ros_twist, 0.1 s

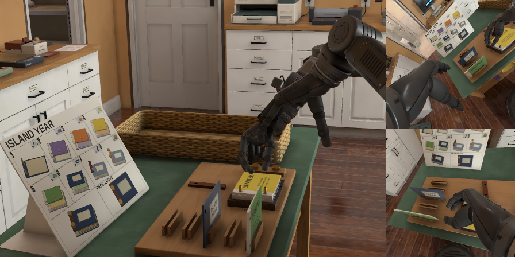R 456 -38 144, -5 66 -75, 94 -22 -26, 22, tips 15 28 125, 23 66 125, 6 65 125, -10 40 66, -21 39 59. L 370 218 302, 0 0 -100, -95 31 0, 96, tips 15 12 123, 21 -106 124, 4 -106 125, -13 -107 122, -28 -104 102. Base. Camera 390 1337 667, 15 -94 -29, -99 -15 -3

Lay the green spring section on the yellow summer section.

right_twist: {linear: {x: -0.040, y: 0.136, z: -0.012}, angular: {x: 0.10, y: -0.63, z: 0.16}}
right_gripper: {position: 0.023}
right_thumb: {thumb_x: 0.000, thumb_y: 0.000, thumb_z: 0.000}
right_index: {index_x: 0.000, index_y: 0.000, index_z: 0.000}
right_middle: {middle_x: 0.000, middle_y: 0.000, middle_z: 0.000}
right_ring: {ring_x: 0.000, ring_y: 0.000, ring_z: 0.000}
right_little: {little_x: 0.000, little_y: 0.000, little_z: 0.000}
left_twist: {linear: {x: 0.000, y: 0.000, z: 0.000}, angular: {x: 0.00, y: 0.00, z: 0.00}}
left_gripper: {position: 0.096}
left_thumb: {thumb_x: 0.000, thumb_y: 0.000, thumb_z: 0.000}
left_index: {index_x: 0.000, index_y: 0.000, index_z: 0.000}
left_middle: {middle_x: 0.000, middle_y: 0.000, middle_z: 0.000}
left_ring: {ring_x: 0.000, ring_y: 0.000, ring_z: 0.000}
left_little: {little_x: 0.000, little_y: 0.000, little_z: 0.000}
cmd_vel: {linear: {x: 0.000, y: 0.000}, angular: {z: 0.00}}
